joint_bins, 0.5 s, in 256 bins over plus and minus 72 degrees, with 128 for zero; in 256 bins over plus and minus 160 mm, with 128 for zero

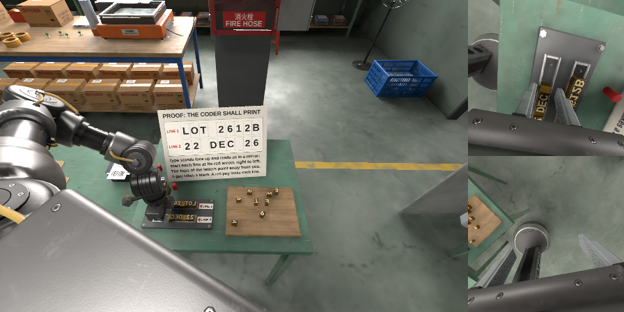R joints -34 145 34 124 -53 27 165, 440 -317 395, 0 0 -100, 0 -100 0, 110. L joints 67 66 -116 124 -53 -32 75, 285 396 45, 0 0 -100, 90 44 0, 33. Torso joints 911. Base. Head 28 50. Camera 118 36 743, 57 30 -77, 47 -88 0

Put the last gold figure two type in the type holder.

128 128 128 128 128 128 128 255 136 108 132 126 112 133 122 76 128 128 128 128 128 128
